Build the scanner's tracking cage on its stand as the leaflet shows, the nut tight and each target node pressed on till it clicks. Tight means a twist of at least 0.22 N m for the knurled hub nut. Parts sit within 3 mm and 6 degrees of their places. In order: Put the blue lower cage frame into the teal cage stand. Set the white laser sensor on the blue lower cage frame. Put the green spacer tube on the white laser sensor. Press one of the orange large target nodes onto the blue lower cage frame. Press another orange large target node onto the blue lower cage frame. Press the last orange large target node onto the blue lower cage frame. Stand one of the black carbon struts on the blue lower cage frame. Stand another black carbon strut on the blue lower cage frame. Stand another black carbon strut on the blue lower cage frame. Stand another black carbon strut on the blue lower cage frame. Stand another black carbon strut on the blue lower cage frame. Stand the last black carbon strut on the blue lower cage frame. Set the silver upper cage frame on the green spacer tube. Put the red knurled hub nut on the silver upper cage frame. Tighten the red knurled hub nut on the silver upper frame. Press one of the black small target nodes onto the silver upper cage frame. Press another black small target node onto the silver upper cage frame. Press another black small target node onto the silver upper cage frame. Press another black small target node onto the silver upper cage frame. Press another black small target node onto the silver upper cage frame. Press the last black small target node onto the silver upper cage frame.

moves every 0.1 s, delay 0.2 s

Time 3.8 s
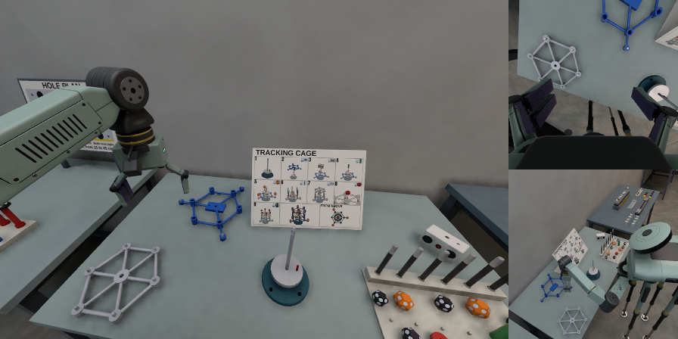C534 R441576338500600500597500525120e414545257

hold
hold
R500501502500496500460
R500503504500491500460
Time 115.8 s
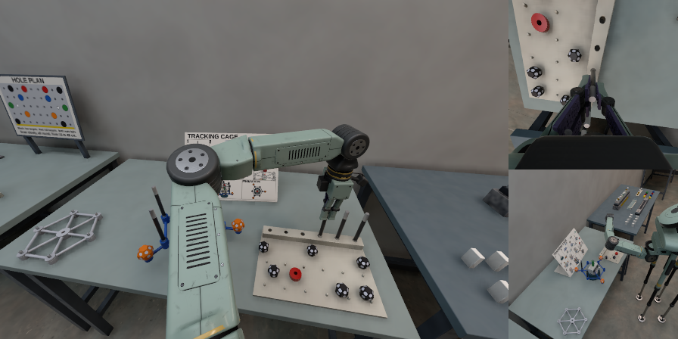C534 R557608356500600500498500600009e471553328

R483483497
R470486495
R457488493
R450489491500499501500
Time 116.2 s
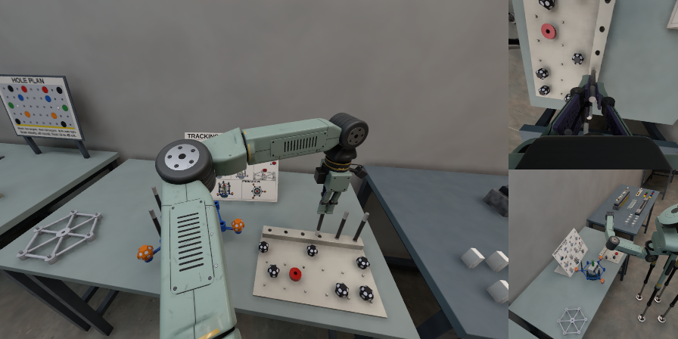C534 R552601355500600500498500600009e468549325

R447490490
R448491490499499500500
R447492490499498500500
R445492490
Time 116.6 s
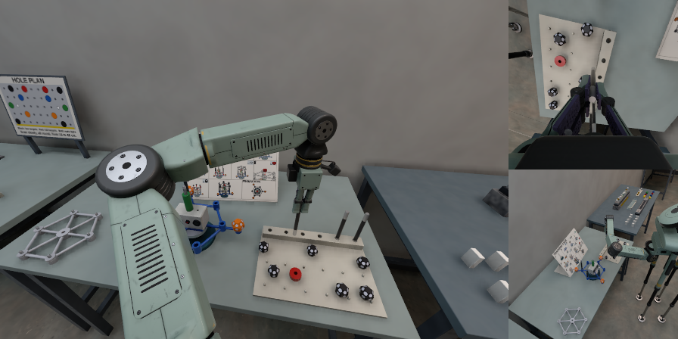C534 R530597351500600501497499600009e451548316

R445493490499499501500
R447494491499499501500
R447494491500498500500e468511466
R446494490500498500500
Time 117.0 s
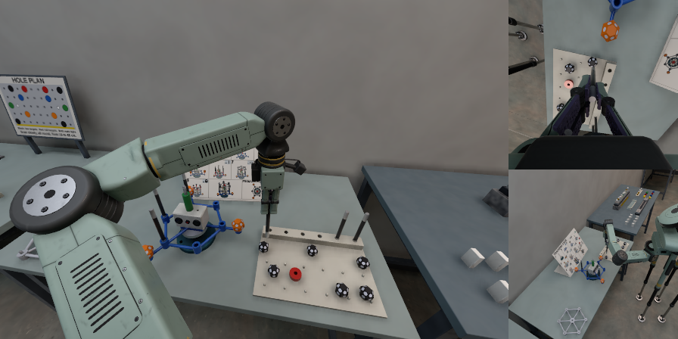C534 R507593347500600500494500600009e433549302

R445494490
R447494491499499501500e480494457
R447494491499498501500e483491455
R447494491
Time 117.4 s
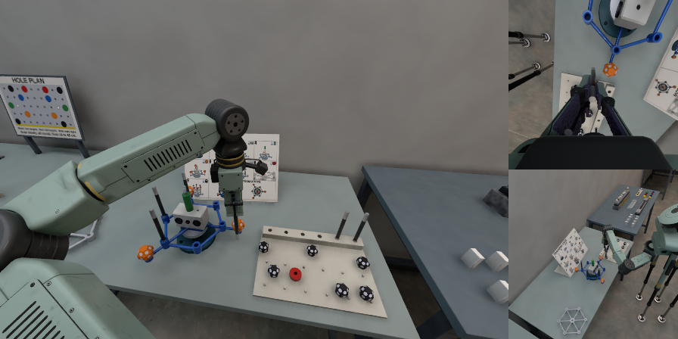C534 R484591342501600501492499600009e420554286

R453495492500499500500e488503466
R460496493e494492467
R473497495500499501500e498490477
R484498497e499496489
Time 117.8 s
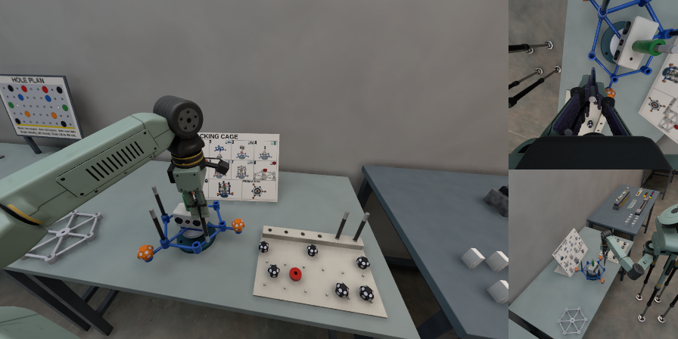C534 R462588338501600500490500600009e413553268

R492500499e499499495
hold
hold
hold
